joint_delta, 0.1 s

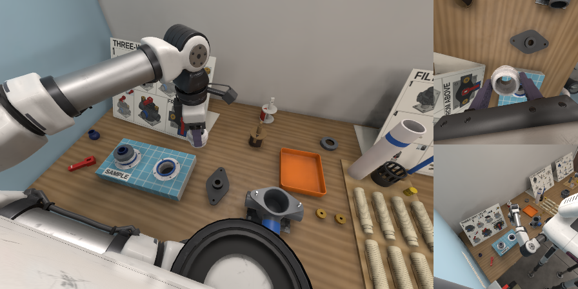R joints -99 112 70 127 61 91 -145, 543 164 975, 1 0 -100, -93 -38 -1, 56. Torso joints 546. Base. Camera 243 21 1332, 60 18 -78, 28 -96 0

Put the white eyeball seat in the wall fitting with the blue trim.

R404473507525524503352491 B500500500
